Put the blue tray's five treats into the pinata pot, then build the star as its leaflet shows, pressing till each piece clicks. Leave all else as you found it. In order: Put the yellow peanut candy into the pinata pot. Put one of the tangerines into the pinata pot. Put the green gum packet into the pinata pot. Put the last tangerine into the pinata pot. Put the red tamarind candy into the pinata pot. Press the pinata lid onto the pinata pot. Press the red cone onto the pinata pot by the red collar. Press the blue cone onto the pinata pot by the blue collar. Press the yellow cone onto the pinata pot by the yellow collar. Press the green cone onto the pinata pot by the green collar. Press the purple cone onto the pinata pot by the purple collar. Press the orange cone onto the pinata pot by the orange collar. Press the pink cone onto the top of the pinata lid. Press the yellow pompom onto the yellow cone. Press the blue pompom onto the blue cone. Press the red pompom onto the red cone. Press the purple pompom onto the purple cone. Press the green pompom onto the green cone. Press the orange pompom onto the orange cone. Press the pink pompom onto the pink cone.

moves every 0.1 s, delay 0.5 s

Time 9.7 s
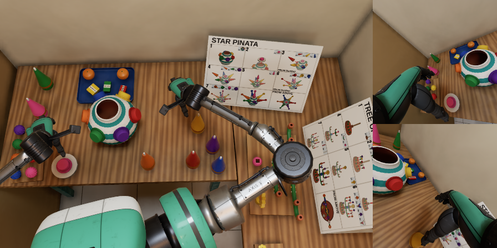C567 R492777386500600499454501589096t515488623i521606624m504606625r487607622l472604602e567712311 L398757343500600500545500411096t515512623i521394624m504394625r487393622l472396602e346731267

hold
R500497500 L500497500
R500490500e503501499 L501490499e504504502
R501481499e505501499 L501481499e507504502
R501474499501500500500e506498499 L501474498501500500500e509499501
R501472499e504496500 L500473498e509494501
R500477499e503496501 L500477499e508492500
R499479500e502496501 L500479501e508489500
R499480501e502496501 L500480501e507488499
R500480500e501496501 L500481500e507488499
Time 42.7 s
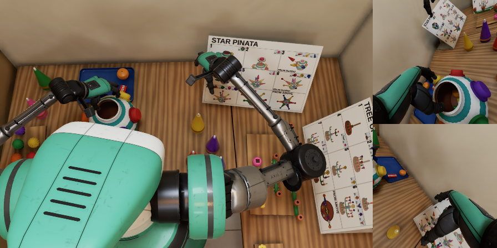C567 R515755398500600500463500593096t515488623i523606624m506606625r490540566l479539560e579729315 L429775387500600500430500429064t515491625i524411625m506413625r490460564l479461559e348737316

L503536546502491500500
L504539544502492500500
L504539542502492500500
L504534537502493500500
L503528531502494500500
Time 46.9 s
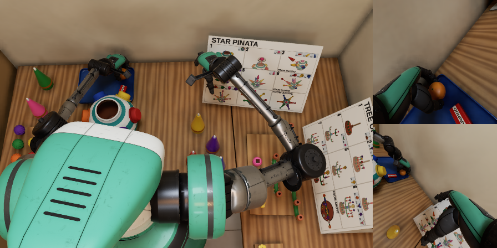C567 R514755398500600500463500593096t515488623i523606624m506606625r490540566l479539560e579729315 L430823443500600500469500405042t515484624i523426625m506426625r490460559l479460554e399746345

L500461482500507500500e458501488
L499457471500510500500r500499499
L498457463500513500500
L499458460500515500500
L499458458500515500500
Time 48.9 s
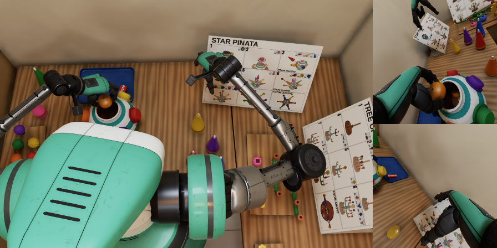C567 R514755398500600500463500593096t515488623i523606624m506606625r490540566l479539560e579729315 L429772383500600501412501452042t516484624i524426626m506426625r490457556l478459551e346734315

L500500499
hold
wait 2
L500504500
L500508500
L500510500
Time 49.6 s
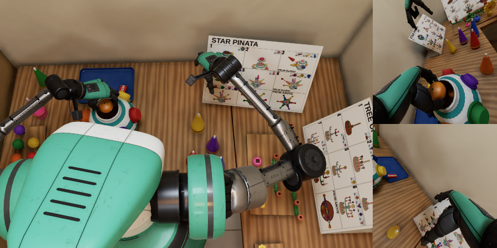C567 R514755398500600500463500593096t515488623i523606624m506606625r490540566l479539560e579729315 L429776381500600500411500454042t516484624i524426626m506426625r490457556l478459551e346735314

L500509500t500490499i499505499m500505499
Lt500497500i500502500m500502500
Lt500501500i500499500m500499500
Lt500501500i500499500m500499500
Lt500501500i500498500m500498500
L500500500t500502500i500498500m500498500
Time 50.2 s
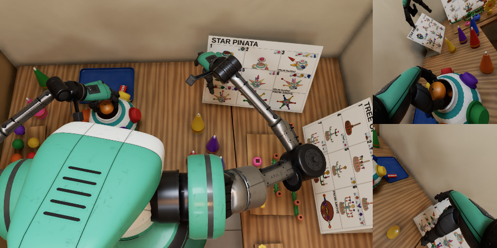C567 R514755398500600500463500593096t515488623i523606624m506606625r490540566l479539560e579729315 L429779381500600500411500454042t516484624i524426626m506426625r490457556l478459551e346735314

Lt500504500i500493500m500494500r500501501l500501501
Li500494500r500501502l500501504
Lt500501500r500502506l500501503
Lt500499500i499499500r500501504l501501506
L500498501i499501500
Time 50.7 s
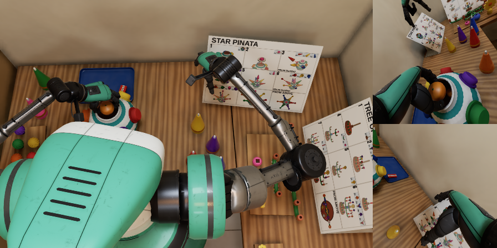C567 R514755398500600500463500593096t515488623i523606624m506606625r490540566l479539560e579729315 L429780381500600500411500454047t516486625i524424626m507424626r490457556l478459551e346736314

L499488504500502500500r500502503l501501504
L498479511501504500500t499497500i500502500m500502500r500501505
L496484526503509500500t500496500
L493496541506514500500t500498500i500502500m500502500
L492506550507517500500t500498500m500502500
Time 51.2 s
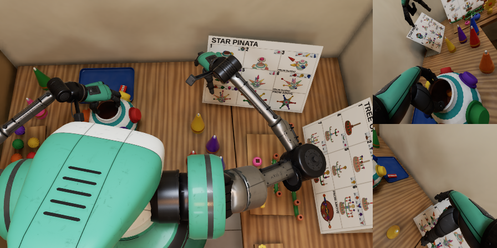C567 R514755398500600500463500593096t515488623i523606624m506606625r490540566l479539560e579729315 L429780381500600500411500454055t516489625i524418626m507418626r490459561l478460557e346736314

L492511551508518501500t500493499i500504499m500504499r500499499l500500499
L494517546508519501500t500499500i500501500m500501500r500500501l500499500
L497522540508519501500t500496500i500503500m500503500r500500499
L501529532508519501500t500501500i500501500m500501500r500500501l500500501
L504536525508518501500t500496500i500502500m500502500r499500500l500501500
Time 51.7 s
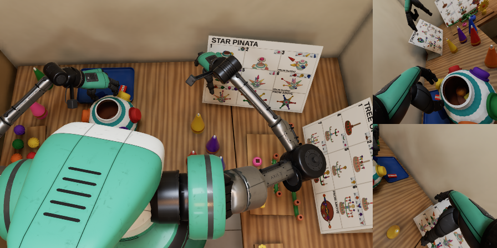C567 R514755398500600500463500593096t515488623i523606624m506606625r490540566l479539560e579729315 L427775394500600506405502468050t515485625i524421626m507420626r490460566l479461559e350736320

L507542518508518501500t500501500i501500500m499500500r500500501
L509545513508518501500i501500500m500499500
L510541509508516501500i500499500
L508535507507513501500i499500500
L506525505505510500500
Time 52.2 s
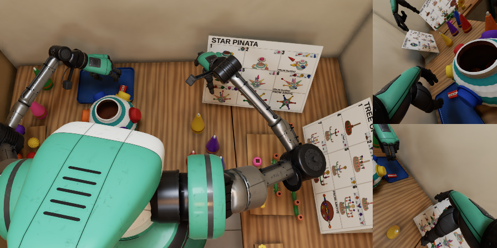C567 R514755398500600500463500593096t515488623i523606624m506606625r490540566l479539560e579729315 L425787415503598518400503501042t515481624i524424625m507424625r490460566l479461560e364740334

L504517503503507500500m500501500
L502508502
hold
hold
hold
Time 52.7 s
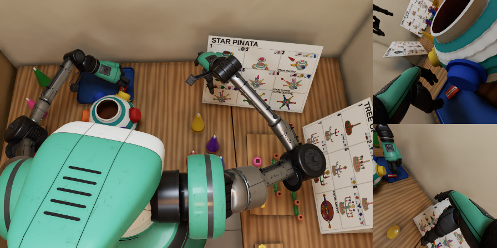C567 R515755398500600500463500593096t515488623i523606624m506606625r490540566l479539560e579729315 L430807421509596527404501528043t515482624i524424625m506423625r490460566l478461559e379744340

hold
L500506500
L501514500
L501521501
L501524501501500501500
L501525501
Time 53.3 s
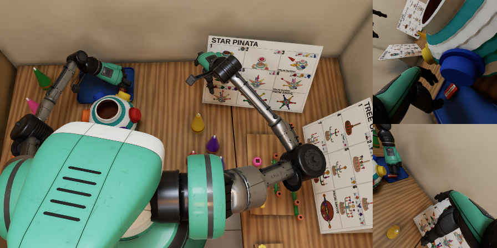C567 R514755398500600500463500593096t515488623i523606624m506606625r490540566l479539560e579729315 L431810422510595529405500532043t515482624i523424625m506424625r490460566l478461559e383744342

L501523500t500497500i500503500m500503500
L500517500t500495500i500505500m500505500
L500512500i500505500m500505500
Lt500496500i500505500m500505500
L500502500t500496500i500505500m500505500
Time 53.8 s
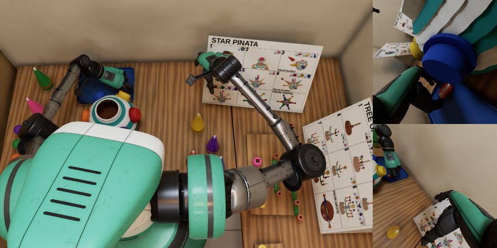C567 R514755398500600500463500593096t515488623i523606624m506606625r490540566l479539560e579729315 L431819423510595529405500532043t515482624i523424625m506424625r490460566l478461559e388745343

Lt500496500i500505500m500505500
Lt500496500i500505500m500505500
Lt500499500i500503500m500505500
Li500501500m500501500
Lt500493499i500503499m500502499r500500499
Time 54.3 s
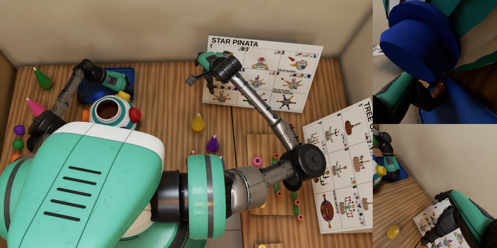C567 R515755398500600500463500593096t515488623i523606624m506606625r490540566l479539560e579729315 L432825423510595530405500532031t515477624i523431625m506431625r490460566l478461559e396744345

Lt501488497i500505498m500504498r500500497l501499498
Lt501485496i500507498m500506497
Lt501487496r500500497l501499497
L499499500t501487497i499508499m499507498r500500497
L499491500r500500497l500500498
L500479500t501489497i499506498m499506498r500500497l500500498
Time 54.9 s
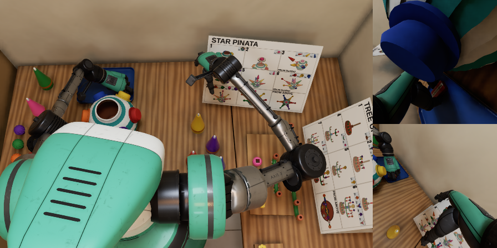C567 R515755398500600500463500593096t515488623i523606624m506606625r490540566l479539560e579729315 L432825423510595530405500532025t515474625i523434626m506435626r490460566l478461559e396744345

L500466499t501490498i499505498m500504498r500500497l500500498e468500492
L500456499l500499498e468494494
L500450497499499499500t501489497r500499497l500499498e469491496
L500447494497498499500t501487497i500506499m500505498l500499498
L497449487494495498500t501486497m500506498
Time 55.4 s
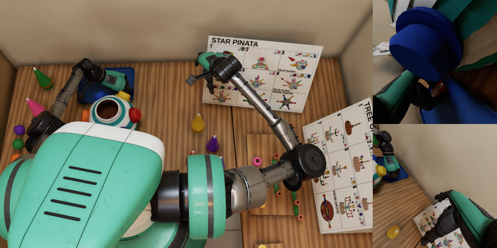C567 R515756398500600500463500593096t515488623i523606624m506606625r490540566l479539560e579729315 L431823423509595529405499532023t515474624i524435626m506436625r490460561l479460555e395744345

L495450480492493498500i499507498r499499499l500499499
L493455472490492498500
L494459466490491499500r499498499
L497465460490492501500
L499470456490493502500
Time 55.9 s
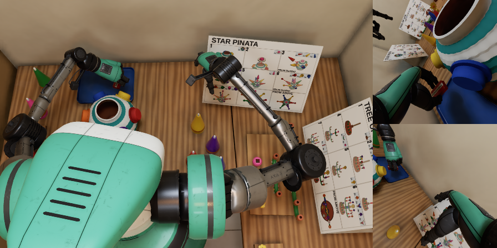C567 R514756398500600500463500593096t515488623i523606624m506606625r490540566l479539560e579729315 L431800421509596528405500530023t515474624i524434625m507436625r491459557l478459552e379742341

L500475453490493503500
L500479453491493503500e475490481
L501489457492494503500
L500499465493495503500
L500509478495497502500
